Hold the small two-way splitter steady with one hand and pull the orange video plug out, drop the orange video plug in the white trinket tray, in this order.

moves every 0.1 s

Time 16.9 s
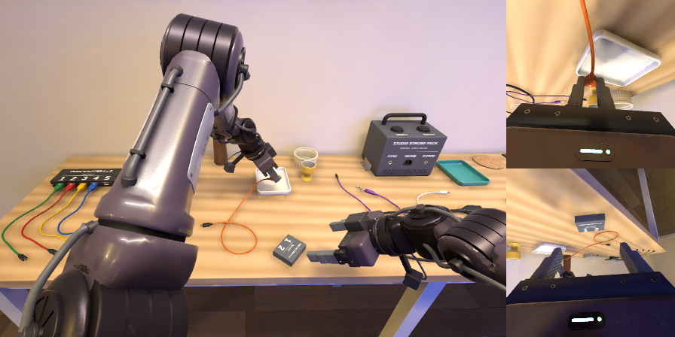C534 R537613346442566548437500423094e589543237 L518621418547585525457497590019e484517337

L503498528503482495500
L502499527503482495500
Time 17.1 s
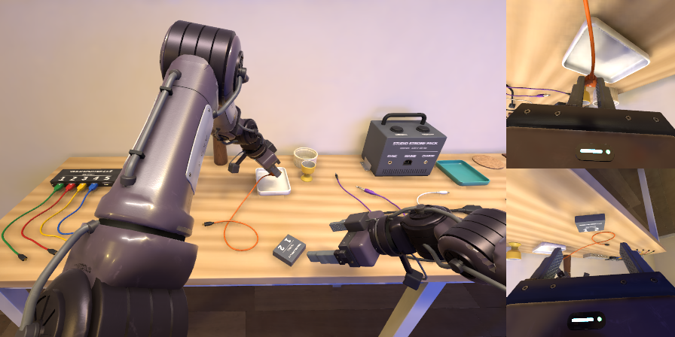C534 R537613346442566548437500423094e589543238 L518621425546582533445497583019e483519338

L502504524503483494500
L502510519503484493500e506517508
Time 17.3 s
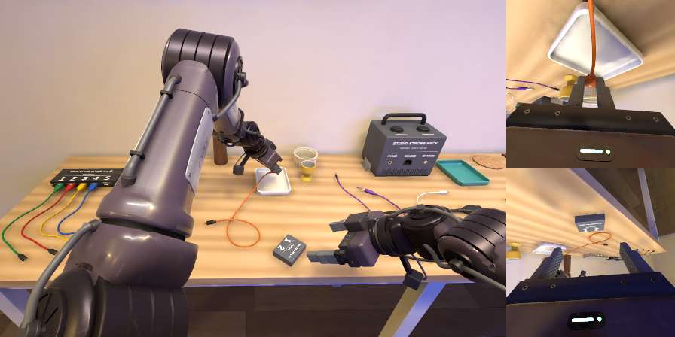C534 R537613346442566548437500423094e589543238 L519623430545579541434499575019e483521340

L501513511502488495500e511516506
R500499498 L501512503502493497500e510513504
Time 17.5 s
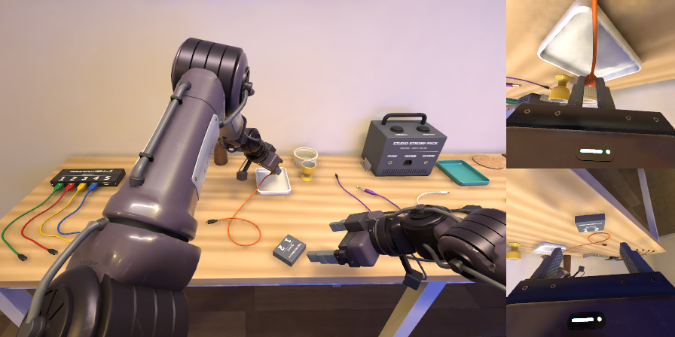C534 R537613346442566548437500423094e589543237 L519626433544577546428500570019e485524340

L500506498e505508503
L499501497e502505502
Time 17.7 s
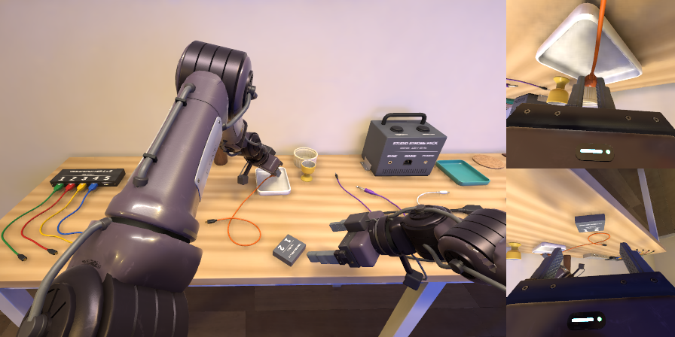C534 R537613346442566548437500423094e589543237 L519628432544577547427500568019e486525341

hold
L499499498500500500500
hold
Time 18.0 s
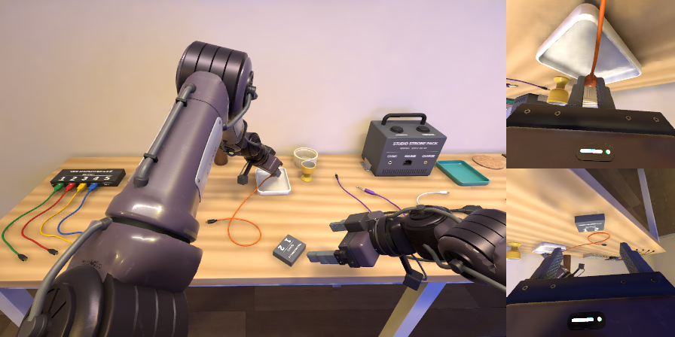C534 R537613346442566548437500423094e589543237 L519628432544577547427500568019e486525341

L500501498
L500504498
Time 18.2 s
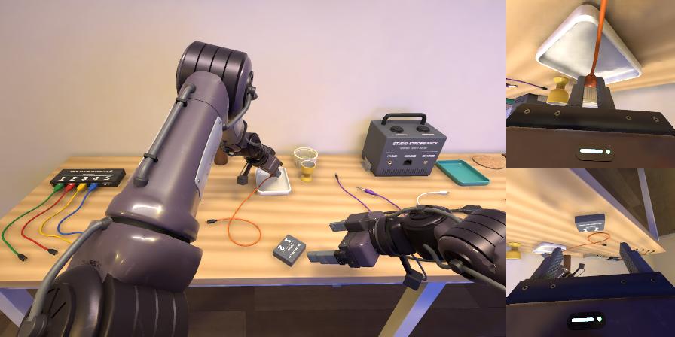C534 R537613346442566548437500423094e589543237 L519628432544577547427500568019e486525341

L500508499e505512504
L500511499e507514504
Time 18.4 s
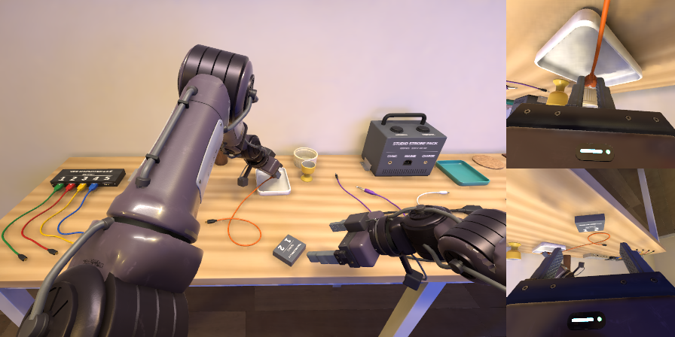C534 R537613346442566548437500423094e589543238 L519630433544577547427500568019e487527342

L500509498e506513504
L500506498500500500519e504510503
